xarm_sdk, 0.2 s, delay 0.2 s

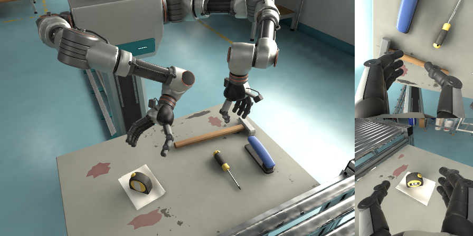R 608 -70 137, 58 -67 -47, -75 -66 0, 104, tips 0 -62 145, 23 60 146, 0 60 147, -23 59 146. L 597 258 144, 0 0 -100, 26 -96 0, 45, tips 0 32 145, 23 -30 147, 0 -31 147, -23 -30 147. Base. Camera 1218 -192 762, -72 27 -64, 38 92 -4
right.set_servo_cartesian([607.8, -69.7, 137.0, 179.4, -62.2, -48.2])
right.set_gripper_position(702)
right.move_thumb(0.0, -61.7, 145.2)
right.move_index(23.0, 59.6, 146.3)
right.move_middle(0.0, 60.2, 146.7)
right.move_ring(-23.0, 59.4, 146.4)
left.set_servo_cartesian([597.4, 257.8, 144.3, 179.9, 0.0, 15.3])
left.set_gripper_position(301)
left.move_thumb(0.0, 31.9, 144.7)
left.move_index(23.0, -29.8, 146.9)
left.move_middle(0.0, -30.5, 147.0)
left.move_ring(-23.0, -30.0, 146.8)
base.move(0.0, 0.0, 0.0)

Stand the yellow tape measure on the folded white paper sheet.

finish()
